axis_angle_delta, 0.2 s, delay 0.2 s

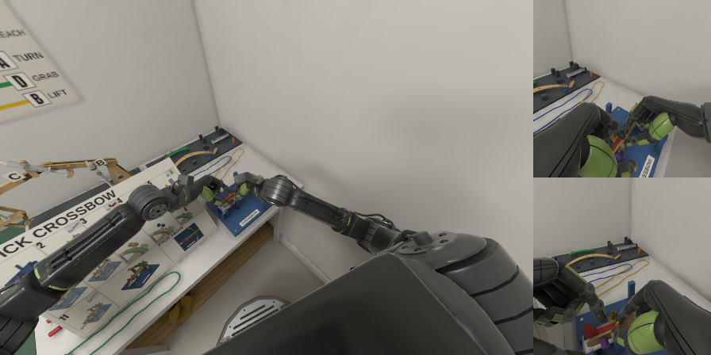R 481 -87 109, 23 57 -79, 94 -34 3, 0, tips 15 38 125, 16 57 125, 6 45 65, -10 42 58, -22 41 52. L 456 -50 146, -24 -63 -74, -94 34 1, 19, tips 15 -23 124, 15 -70 126, 6 -44 75, -10 -40 66, -21 -39 60. Base. Head -24 49. Camera 94 -32 625, 60 -27 -75, -41 -91 0

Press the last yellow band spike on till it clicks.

right position: 0.0 0.0 -0.1; gripper: 0.0; thumb: 0.1 0.7 -0.2; index: 0.1 -0.7 -0.2; middle: 0.0 0.0 0.0; ring: 0.0 0.0 0.0; little: 0.0 0.0 0.0
left position: 0.2 -0.7 -0.3; rotation: -0.08 -0.70 0.71 0.1; gripper: 1.9; thumb: 0.1 0.0 0.0; index: 0.0 0.0 0.0; middle: 0.0 0.0 0.0; ring: 0.0 0.0 0.0; little: -0.1 0.0 -0.1
base: 0.0 0.0 0.0
